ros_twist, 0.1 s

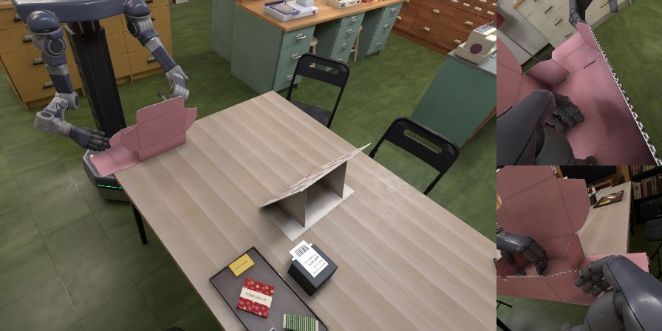R 438 -192 49, 6 85 -53, 99 -1 10, 53, tips 15 12 124, 21 81 125, 4 81 125, -13 81 121, -28 84 109. L 550 23 17, 0 0 -100, -16 99 -1, 50, tips 15 -14 124, 21 -79 125, 4 -79 125, -13 -80 121, -27 -82 110. Base. Camera 1569 -466 992, -47 52 -71, 66 74 11

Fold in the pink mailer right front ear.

right_twist: {linear: {x: 0.094, y: 0.058, z: 0.013}, angular: {x: 0.00, y: 0.00, z: 0.00}}
right_gripper: {position: 0.054}
right_thumb: {thumb_x: 0.000, thumb_y: 0.000, thumb_z: 0.000}
right_index: {index_x: 0.000, index_y: 0.000, index_z: 0.000}
right_middle: {middle_x: 0.000, middle_y: 0.000, middle_z: 0.000}
right_ring: {ring_x: 0.000, ring_y: 0.000, ring_z: 0.000}
right_little: {little_x: 0.000, little_y: 0.000, little_z: 0.000}
left_twist: {linear: {x: 0.000, y: 0.000, z: 0.000}, angular: {x: 0.00, y: 0.00, z: 0.00}}
left_gripper: {position: 0.051}
left_thumb: {thumb_x: 0.000, thumb_y: 0.000, thumb_z: 0.000}
left_index: {index_x: 0.000, index_y: 0.000, index_z: 0.000}
left_middle: {middle_x: -0.001, middle_y: 0.002, middle_z: 0.009}
left_ring: {ring_x: 0.000, ring_y: 0.000, ring_z: 0.000}
left_little: {little_x: 0.000, little_y: 0.000, little_z: 0.000}
cmd_vel: {linear: {x: 0.000, y: 0.000}, angular: {z: 0.00}}
